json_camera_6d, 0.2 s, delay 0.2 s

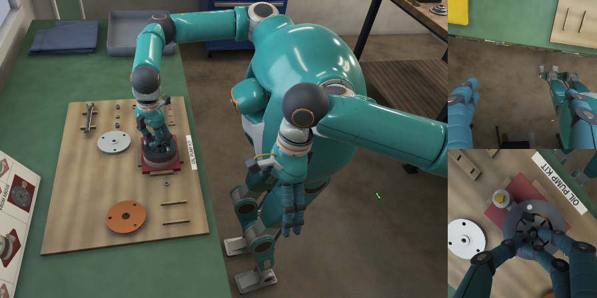R -215 -25 1056, -8 63 77, 85 45 -27, 9, tips 0 -8 147, 12 31 146, -12 4 145. L 108 100 709, -8 72 69, -28 -68 68, 126, tips 0 75 145, 12 -74 147, -12 -74 147. Base. Camera 822, 7 -72 -69
{"right": {"position": [-0.215, -0.025, 1.056], "rotation": [0.516, -0.637, 0.573, 0.853, 0.446, -0.272], "gripper": 0.009, "thumb": [0.000, -0.008, 0.147], "index": [0.012, 0.031, 0.146], "middle": [-0.012, 0.004, 0.145]}, "left": {"position": [0.108, 0.100, 0.709], "rotation": [-0.958, 0.135, -0.255, -0.276, -0.682, 0.677], "gripper": 0.126, "thumb": [0.000, 0.075, 0.145], "index": [0.012, -0.074, 0.147], "middle": [-0.012, -0.074, 0.147]}, "base": [0.000, 0.000, 0.000]}

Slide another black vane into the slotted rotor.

{"right": {"position": [-0.215, -0.025, 1.056], "rotation": [0.516, -0.637, 0.573, 0.853, 0.446, -0.272], "gripper": 0.030, "thumb": [0.000, -0.021, 0.145], "index": [0.012, 0.031, 0.146], "middle": [-0.012, 0.022, 0.149]}, "left": {"position": [0.108, 0.100, 0.709], "rotation": [-0.957, 0.135, -0.255, -0.276, -0.682, 0.677], "gripper": 0.126, "thumb": [0.000, 0.075, 0.145], "index": [0.012, -0.074, 0.147], "middle": [-0.012, -0.074, 0.147]}, "base": [0.000, 0.000, 0.000]}
